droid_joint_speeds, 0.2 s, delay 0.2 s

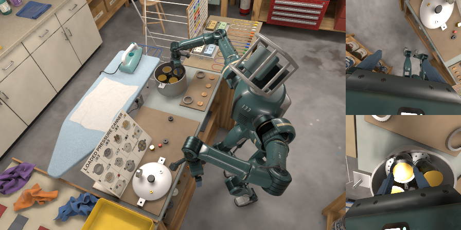R joints 67 97 -81 82 -86 76 -10, 313 -635 135, 0 -1 -100, 8 100 -1, 53. L joints 139 49 -117 91 -59 102 -143, 440 288 423, -1 0 -100, 0 -100 0, 110. Torso joints 387. Base. Camera 527 724 1409, -5 -61 -79, -97 23 -11

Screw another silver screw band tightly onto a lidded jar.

[-0.07, -0.06, -0.03, -0.10, 0.03, -0.08, 0.58, 0.52, -0.01, -0.03, 0.00, -0.02, 0.01, 0.00, 0.01, 0.00, -0.001, 0.000, 0.000, 0.00]
